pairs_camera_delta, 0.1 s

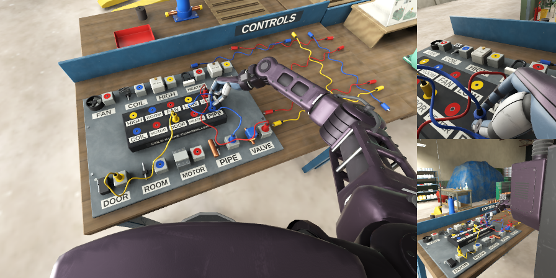R 15 -132 653, -54 73 41, -60 -68 43, 4, tips 12 28 104, 13 51 105, 5 38 53, -9 36 47, -18 35 43. Base. Head 0 62. Camera 607, 0 -47 -88

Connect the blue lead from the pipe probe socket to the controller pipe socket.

position x=+1 y=+1 z=+2 rotation rx=+0.4 ry=+0.4 rz=-0.2 grip=-4 thumb thumb_x=+1 thumb_y=+13 thumb_z=-5 index index_x=+2 index_y=-12 index_z=-4 middle middle_x=+0 middle_y=+0 middle_z=+0 ring ring_x=+0 ring_y=+0 ring_z=+0 little little_x=+0 little_y=+0 little_z=+0 | base forward=+0 left=+0 turn_left=+0.0 | head pan=+0.1 tilt=-0.1
